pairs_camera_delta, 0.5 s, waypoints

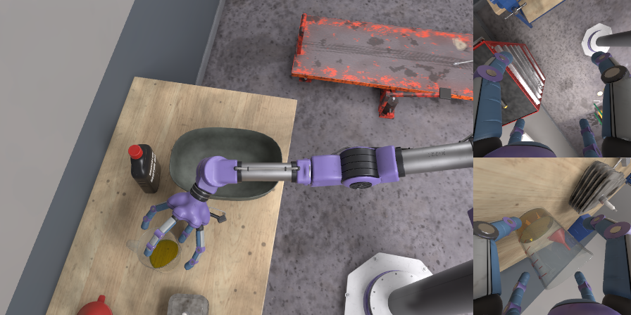R -208 258 1196, -54 81 22, -38 -1 -92, 161, tips 0 -91 179, 91 0 179, 1 90 179, -90 0 179. L 366 807 469, 5 42 91, -10 -90 42, 195, tips 0 110 179, 110 0 179, 0 -110 179, -110 0 179. Camera 2187, -5 -42 -91

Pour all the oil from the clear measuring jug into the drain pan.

R: position x=-3 y=+5 z=+3 rotation rx=+0.2 ry=+0.1 rz=+0.2 grip=+1 thumb thumb_x=+0 thumb_y=+0 thumb_z=+0 index index_x=-9 index_y=+0 index_z=+1 middle middle_x=+0 middle_y=+0 middle_z=+0 ring ring_x=+9 ring_y=+0 ring_z=+1 | L: position x=+0 y=+0 z=+0 rotation rx=+0.1 ry=+0.0 rz=+0.0
